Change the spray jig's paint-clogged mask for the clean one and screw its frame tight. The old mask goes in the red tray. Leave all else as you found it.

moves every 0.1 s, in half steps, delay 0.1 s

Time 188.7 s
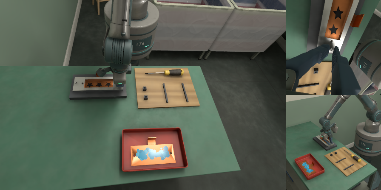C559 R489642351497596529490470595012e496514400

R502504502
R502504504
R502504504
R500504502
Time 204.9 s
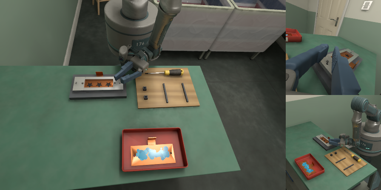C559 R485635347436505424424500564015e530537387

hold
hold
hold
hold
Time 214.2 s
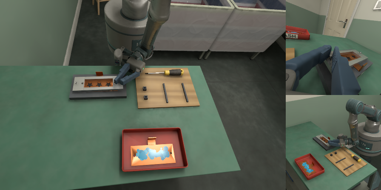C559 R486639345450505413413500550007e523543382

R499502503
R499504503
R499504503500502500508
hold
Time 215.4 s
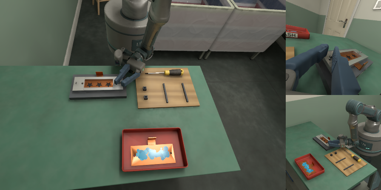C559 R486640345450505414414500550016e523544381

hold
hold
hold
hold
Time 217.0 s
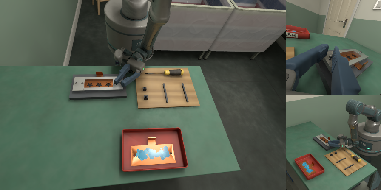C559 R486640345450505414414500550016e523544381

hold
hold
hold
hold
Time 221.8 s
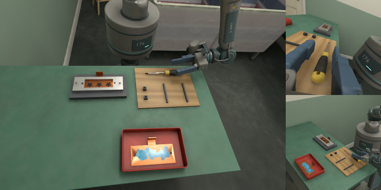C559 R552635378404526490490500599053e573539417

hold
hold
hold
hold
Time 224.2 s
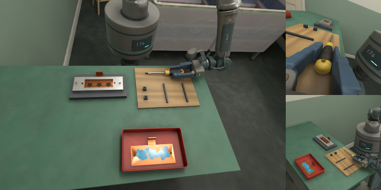C559 R553647377404526491491500600031e576549414

hold
hold
hold
hold
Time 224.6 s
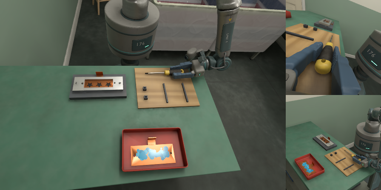C559 R553647377404527491491500600031e576549414

hold
R498494502
R498482502
R496462500
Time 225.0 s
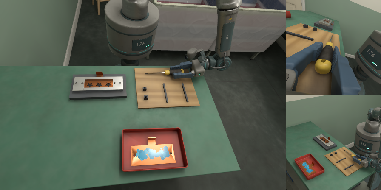C559 R553646377404527491491500600031e576548414

R486436497501500494500
R472416493501500484500
R443414488503498468500
R417422482505498454500
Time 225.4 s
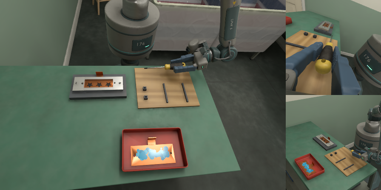C559 R549632376407536491490500600031e569535416

R402430477504498448500
R398434477504498446500
R394440477506498446500
R388442476506498448500
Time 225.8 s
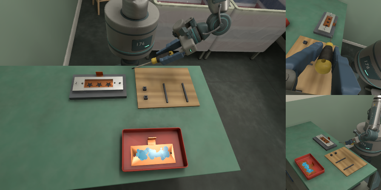C559 R528618371428569491488501599031e540504425

R382448474504496448500
R380452473504496448500
R377456472505498448500
R373460471505498448500
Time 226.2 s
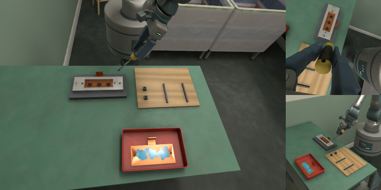C559 R502607365462592493486502599031e511489440

R369466469505496448500
R367474468507496450500
R363484467507494452500
R360492463506490456500
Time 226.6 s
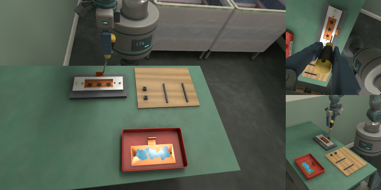C559 R473601358500600498485502599031e495489441

R370500465505482470500
R386508467501478484500
R410510474499478496500
R431512479499480502500
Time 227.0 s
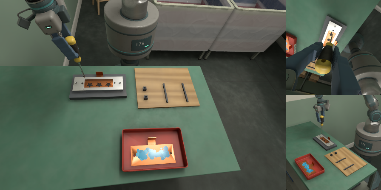C559 R446602350521598502472504596031e476498426

R460514487499486502500
R482516496499494502500
R496510500
hold
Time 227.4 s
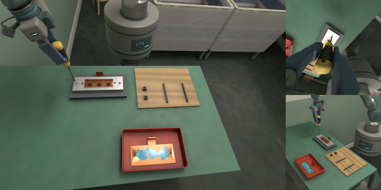C559 R438605347520598504465504593031e469504420

hold
hold
hold
R503496503
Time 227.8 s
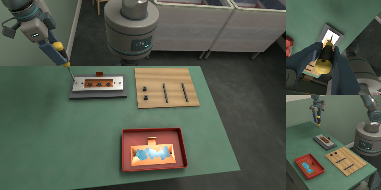C559 R438606347520598504465503593031e469504420

R505496504
R505496504
hold
hold
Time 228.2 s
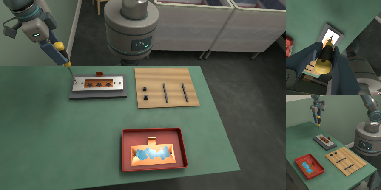C559 R439605347520598504465503593031e470504420

hold
hold
hold
hold
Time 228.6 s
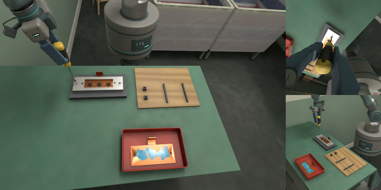C559 R439605347520598504465503593031e470504420

hold
hold
hold
R500498504
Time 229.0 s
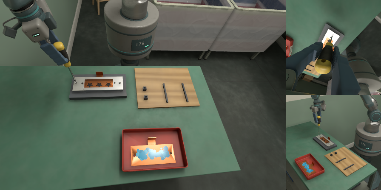C559 R439605347520598504465503593031e470504420

R500504504502500501500
R499506502
R500508500502498501500
R499508502
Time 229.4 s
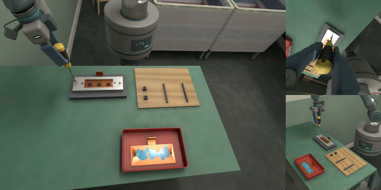C559 R438607347519598505465502593031e470504419

R500508504
R500508504
R501508503
R501496503
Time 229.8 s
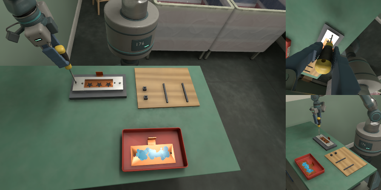C559 R438609347519598505464502593031e469505418

hold
hold
hold
hold
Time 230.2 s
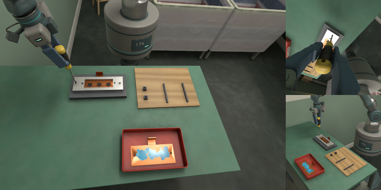C559 R438609347519598505464502593031e469505418

hold
hold
hold
hold
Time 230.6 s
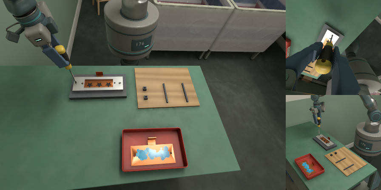C559 R438609347519598505464502593031e469505418

hold
hold
hold
hold
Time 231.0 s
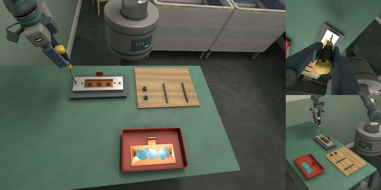C559 R438609347519598505464502593031e469505418

hold
hold
hold
hold
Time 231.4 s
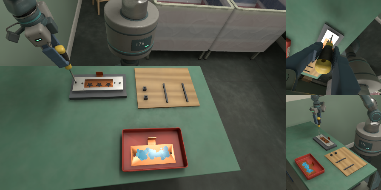C559 R438609347519598505464502593031e469505418

R504500506500520500500
R509502510500542500500
R512502510500550500500
R510502508502550500500
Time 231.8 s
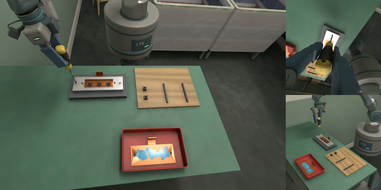C559 R439609348520598500484503599031e470504420

R509502505502550498500
R510502504502548498500
R510502503504550500500
R511502502504550499500
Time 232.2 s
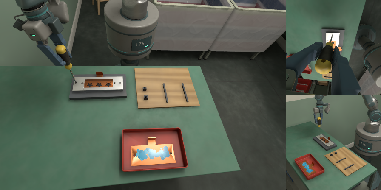C559 R441609348518598493521503598031e472500424

R511502501502550499500
R509502501501550497500
R509502500501550497500
R509502499502550499500
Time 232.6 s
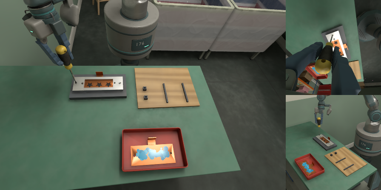C559 R442609347514598486556503583031e474498427

R509502498502550499500
R507502499501548499500
R507502498501548499500
R507502498501550498500
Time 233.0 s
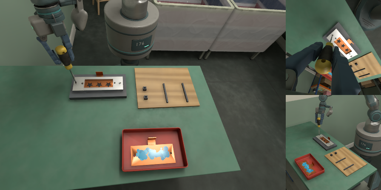C559 R444609347508598482582503556031e477496429

R507502497501550498500
R506502496501550498500
R506502496501550498500
R505502495501550498500
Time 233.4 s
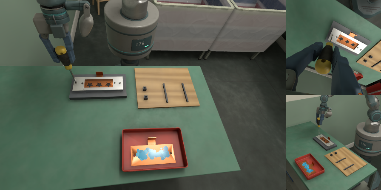C559 R445609345501598481598504521031e479495430

R503502496498550498500
R502502496498550498500
R502502494500550498500
R501502494500550498500
